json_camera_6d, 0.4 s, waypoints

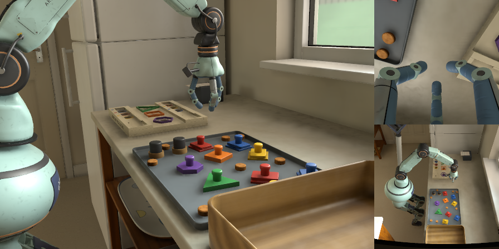R 66 -62 1114, 3 95 31, -27 -29 92, 37, tips 0 -26 147, 23 13 147, -23 13 147. Base. Camera 321, -5 -96 -26
{"arm": {"position": [0.066, -0.062, 1.114], "rotation": [-0.963, 0.115, -0.242, -0.266, -0.294, 0.918], "gripper": 0.037, "thumb": [0.000, -0.026, 0.147], "index": [0.023, 0.013, 0.147], "middle": [-0.023, 0.013, 0.147]}, "base": [0.000, 0.000, 0.000]}

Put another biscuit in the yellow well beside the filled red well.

{"arm": {"position": [0.102, -0.028, 1.035], "rotation": [-0.955, 0.114, -0.275, -0.295, -0.236, 0.926], "gripper": 0.037, "thumb": [0.000, -0.027, 0.147], "index": [0.023, 0.014, 0.147], "middle": [-0.023, 0.013, 0.147]}, "base": [0.000, 0.000, 0.000]}
